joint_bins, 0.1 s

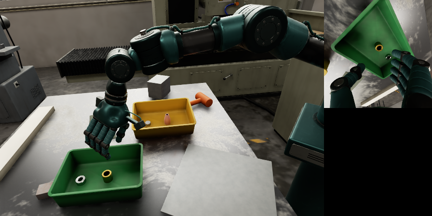R joints -49 61 45 -3 58 -45, 562 645 878, 17 24 -96, -14 97 22, 60, tips 0 -40 145, 35 38 147, 12 38 147, -12 38 147, -35 38 147. Camera 126 871 1265, 58 -63 -51, -76 -65 -6

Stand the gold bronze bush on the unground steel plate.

128 133 125 128 126 128 122 128 128 128 128 128 128 128 128 128 128 128 128 128 128 128
